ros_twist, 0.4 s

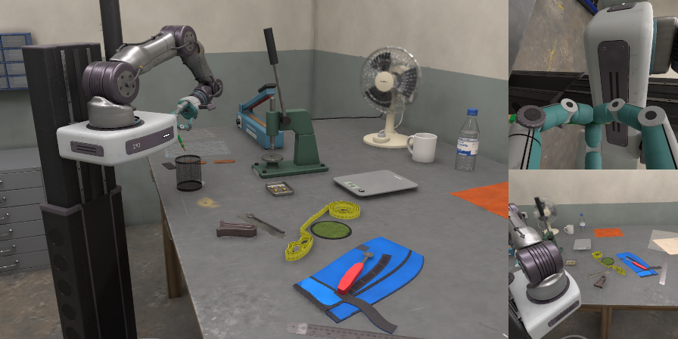R 59 237 1074, 0 -94 -35, -60 -28 75, 4, tips 0 -6 111, 5 3 112, -12 7 111. Camera 911 -846 1386, -44 84 -32, 88 47 -1

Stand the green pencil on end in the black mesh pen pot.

twist: {linear: {x: 0.014, y: 0.003, z: -0.095}, angular: {x: 0.00, y: 0.00, z: -0.05}}
gripper: {position: 0.000}
thumb: {thumb_x: 0.000, thumb_y: 0.000, thumb_z: 0.000}
index: {index_x: 0.000, index_y: 0.000, index_z: 0.000}
middle: {middle_x: 0.000, middle_y: 0.000, middle_z: 0.000}
